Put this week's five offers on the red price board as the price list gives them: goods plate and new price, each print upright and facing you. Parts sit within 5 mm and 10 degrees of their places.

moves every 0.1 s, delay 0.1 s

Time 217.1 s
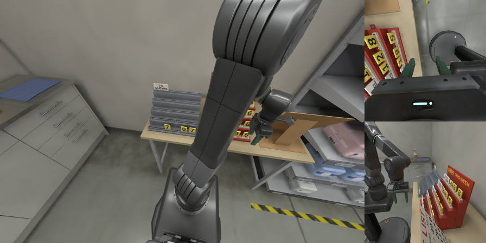C547 R589628339500600500483500401055e528509302

hold
hold
hold
hold
hold
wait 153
done
